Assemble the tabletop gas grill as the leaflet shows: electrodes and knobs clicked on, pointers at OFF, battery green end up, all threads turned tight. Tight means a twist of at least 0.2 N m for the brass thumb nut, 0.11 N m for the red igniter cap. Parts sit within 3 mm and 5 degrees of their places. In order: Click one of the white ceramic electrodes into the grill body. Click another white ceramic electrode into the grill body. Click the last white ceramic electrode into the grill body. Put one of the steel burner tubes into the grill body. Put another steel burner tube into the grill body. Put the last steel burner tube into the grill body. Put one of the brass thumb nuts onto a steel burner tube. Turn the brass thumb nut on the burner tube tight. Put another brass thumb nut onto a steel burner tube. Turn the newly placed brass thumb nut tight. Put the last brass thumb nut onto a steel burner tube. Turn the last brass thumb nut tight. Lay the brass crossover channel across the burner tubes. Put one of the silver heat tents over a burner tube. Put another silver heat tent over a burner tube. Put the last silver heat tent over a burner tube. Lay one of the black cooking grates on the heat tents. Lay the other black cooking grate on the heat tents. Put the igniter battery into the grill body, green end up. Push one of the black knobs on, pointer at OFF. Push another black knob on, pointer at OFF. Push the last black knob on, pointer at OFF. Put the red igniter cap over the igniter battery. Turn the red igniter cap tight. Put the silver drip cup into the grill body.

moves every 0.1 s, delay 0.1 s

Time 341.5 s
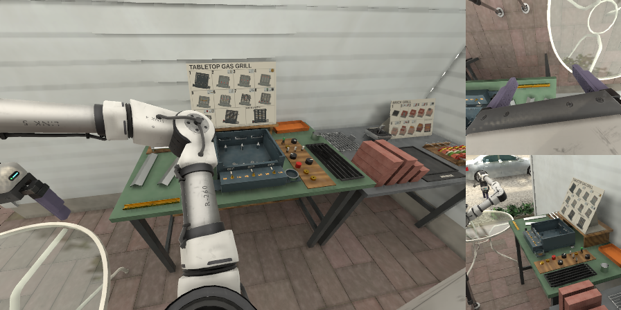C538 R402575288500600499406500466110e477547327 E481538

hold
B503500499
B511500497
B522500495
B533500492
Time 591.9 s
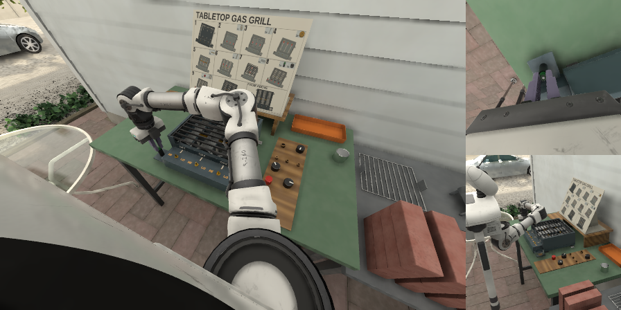C550 R419627364500600499556501583013e505560336 E524550

hold
hold
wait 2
R500490500
R500478500
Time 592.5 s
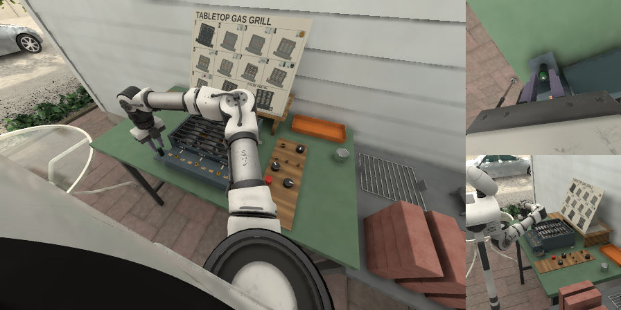C550 R419627364500600499556501583024e505560336 E524550

R501463500
R503452500500500500529
R506444500
R510444499
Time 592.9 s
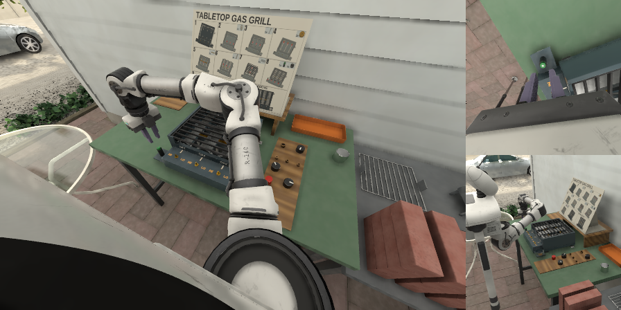C550 R420610364499600499556501583024e505554335 E524550

R516456498
R522471497
R532488497
R541500495
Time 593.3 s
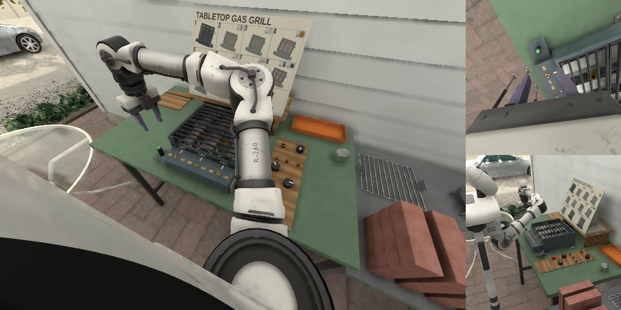C550 R428594363499600499556501583053e511544332 E524550

R551507494e550505494
R558509493e556516494
R562510493e559516489
R563509493e557511483
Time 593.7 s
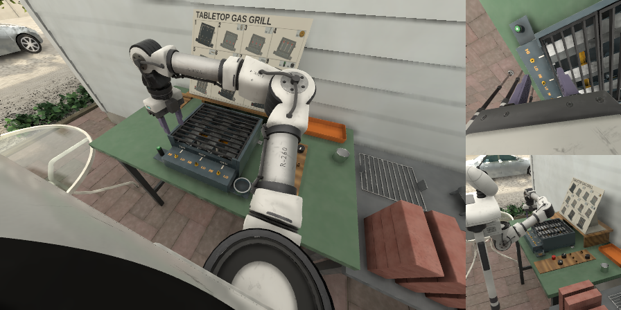C550 R450596361499600499556501583053e531546330 E524550

R562509492e555507477
R562509492
R563510493
R563509493500500499500
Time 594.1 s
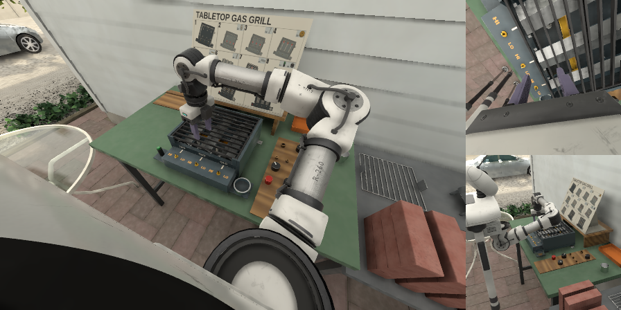C550 R476600358499600499556501583053e555550321 E524550

R562509493e544504463
R562509492e540502460
R563509492
R563509493
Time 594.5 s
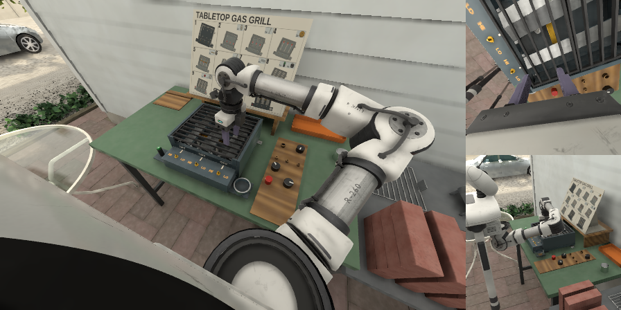C550 R502604356500600500556500583053e574552305 E524550

R562509493
R561509493
R558509493
R553510494
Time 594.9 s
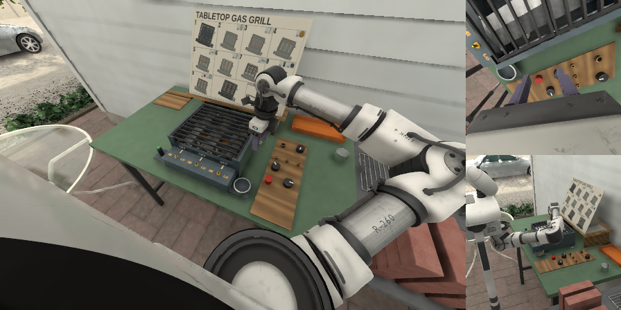C550 R528607353499600500556501583053e587557288 E524550

R542517495
R531526496
R521538498
R513545499
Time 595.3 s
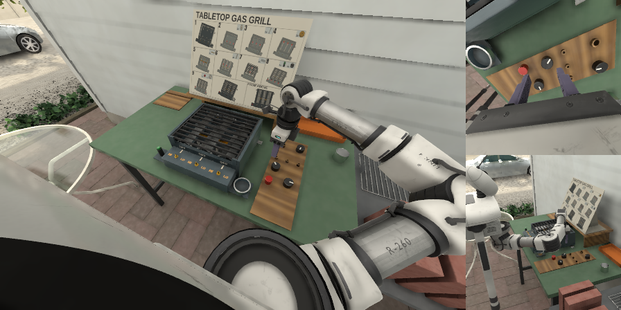C550 R545616351500600500556501583053e594562276 E524550

R506540499
R502529500
R500515500
hold
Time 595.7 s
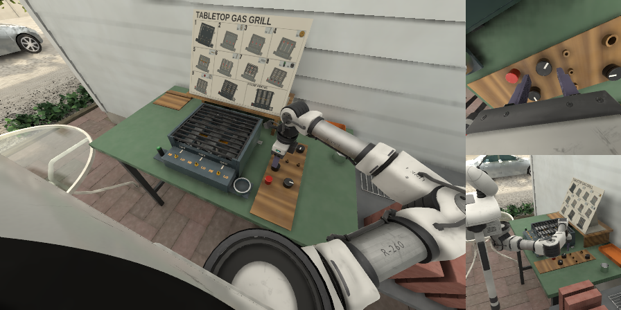C550 R547631351500600499556501583053e595570274 E524550

hold
hold
R501509501
R501518501501499500500
R501522501
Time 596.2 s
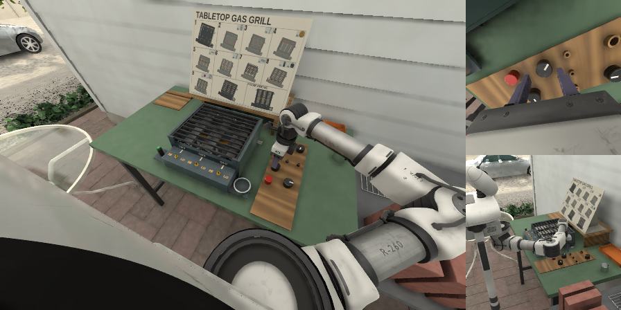C550 R547633351500600500556500583053e595571275 E524550

R500520500
R500513500
R500505500
hold
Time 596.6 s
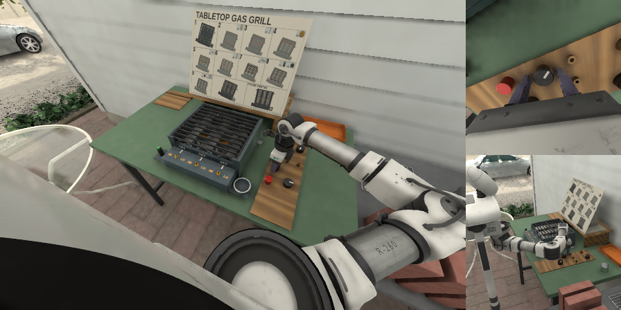C550 R547641351500600500555500584053e595575275 E524550

R500500500500500500460
R500500500500500500460
R500500500500500500460
hold
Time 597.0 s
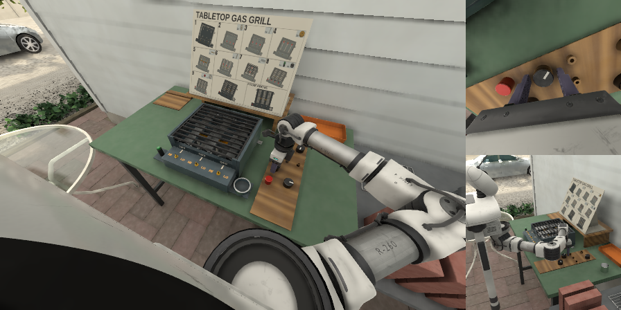C550 R547641351500600501555500584049e595575275 E524550

R500500500500500500460
hold
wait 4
R500490500
R499479500e499493501
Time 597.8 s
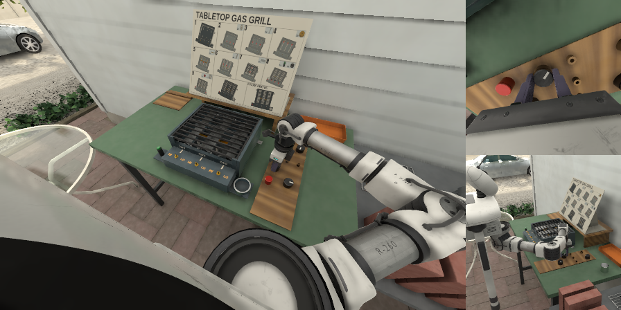C550 R547641351500600500555500584037e595575275 E524550

R496466500500501500500
R491456500500503500500
R481450501500505500500
R470451501499507500500
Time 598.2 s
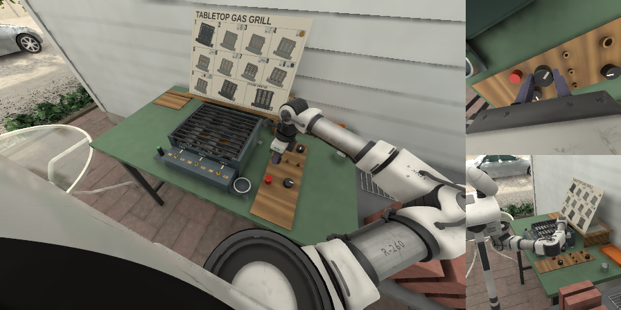C550 R545625351500600501557499582037e595569275 E524550

R459458501499509500500
R452467502500510500500
R445477502500511500500
R442484502500511501500
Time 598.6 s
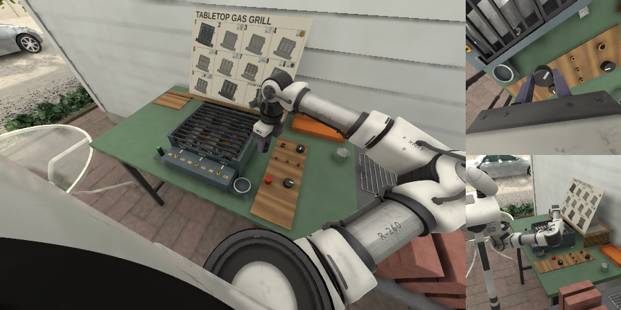C550 R527609352500600500568500574037e590558284 E524550

R440491502500511501500
R439495502500511501500
R439498501500511500500
R439498502500512500500
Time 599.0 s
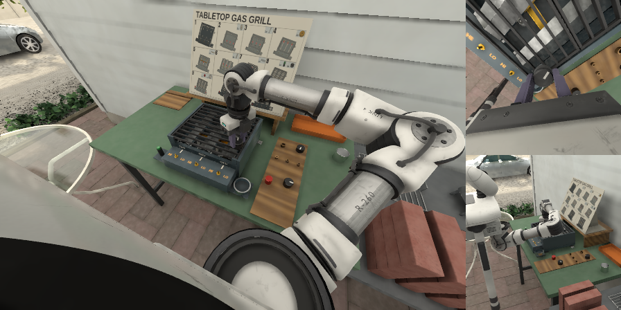C550 R502605352500600500579500562037e578551299 E524550

R439498502500512501500
R440499502500511501500e460497535
R440500502501511501500e459510537
R439502502501511501500e455511535
